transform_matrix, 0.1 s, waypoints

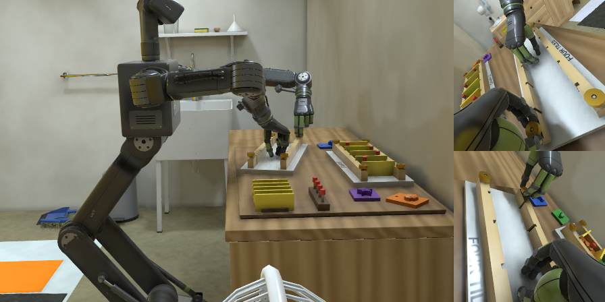R 443 29 45, -1 3 -100, 82 57 1, 16, tips 15 31 125, 23 63 125, 6 62 125, -10 41 66, -22 39 60. L 554 232 78, 0 -1 -100, 14 99 -1, 17, tips 18 -31 124, 24 -63 125, 6 -63 125, -10 -42 56, -22 -42 51. Base. Camera 311 -1806 445, -2 98 -21, 100 2 -3
right matrix: -0.566 0.825 -0.005 0.443 0.824 0.565 0.028 0.029 0.026 0.011 -1.000 0.045; gripper: 0.016; thumb: 0.015 0.031 0.125; index: 0.023 0.063 0.125; middle: 0.006 0.062 0.125; ring: -0.010 0.041 0.066; little: -0.022 0.039 0.060
left matrix: -0.990 0.140 0.003 0.554 0.140 0.990 -0.008 0.232 -0.005 -0.008 -1.000 0.078; gripper: 0.017; thumb: 0.018 -0.031 0.124; index: 0.024 -0.063 0.125; middle: 0.006 -0.063 0.125; ring: -0.010 -0.042 0.056; little: -0.022 -0.042 0.051
base: 0.000 0.000 0.000

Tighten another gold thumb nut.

right matrix: -0.562 0.827 0.003 0.443 0.827 0.562 0.021 0.028 0.016 0.014 -1.000 0.031; gripper: 0.014; thumb: 0.017 0.034 0.124; index: 0.024 0.063 0.125; ring: -0.010 0.041 0.065; little: -0.021 0.039 0.060
left matrix: -0.962 0.275 0.003 0.555 0.275 0.962 -0.007 0.232 -0.005 -0.006 -1.000 0.078; gripper: 0.002; thumb: 0.012 -0.060 0.111; index: 0.021 -0.048 0.120; middle: 0.006 -0.052 0.120; ring: -0.011 -0.043 0.056; little: -0.021 -0.041 0.051
